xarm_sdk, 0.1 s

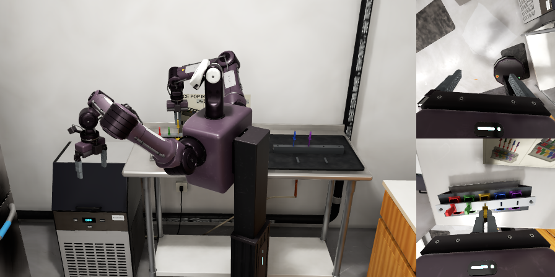R 501 -361 200, -1 -1 -100, -82 -58 1, 6. L 423 359 284, 1 6 -100, -7 -100 -6, 110. Base. Camera -641 1362 1067, 44 -79 -42, -87 -49 0
right.set_servo_cartesian([501.1, -361.3, 200.0, 179.5, -0.2, -54.8])
right.set_gripper_position(48)
left.set_servo_cartesian([423.4, 359.1, 283.9, -176.7, -0.5, -3.9])
left.set_gripper_position(850)
base.move(0.0, 0.0, 0.0)

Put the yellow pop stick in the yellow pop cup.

right.set_servo_cartesian([501.7, -363.2, 176.3, 179.6, -0.3, -54.8])
right.set_gripper_position(0)
left.set_servo_cartesian([423.4, 357.3, 283.3, -176.9, -0.3, -4.0])
base.move(-0.1, 0.0, 0.0)
